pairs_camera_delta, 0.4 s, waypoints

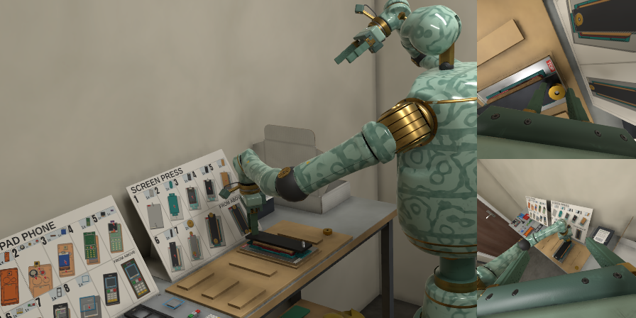R 315 -297 1894, -75 66 -2, -13 -12 98, 110. L 45 213 1973, 9 95 30, -20 -27 94, 38. Base. Camera 1705, -8 -95 -29

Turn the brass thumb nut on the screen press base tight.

R: position x=+0 y=+0 z=+0 | L: position x=+0 y=-1 z=+0 rotation rx=-4.5 ry=-48.6 rz=-15.4 | base forward=+0 left=+0 turn_left=+0.0
